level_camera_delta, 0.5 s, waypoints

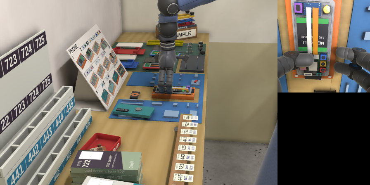R 96 630 1405, -1 100 -1, -19 -1 -98, 36, tips 0 -28 155, 15 30 160, -15 30 160. Camera 657, -1 41 91, 100 4 0

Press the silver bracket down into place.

R500483504496499500512t500489512i500500500m500500500
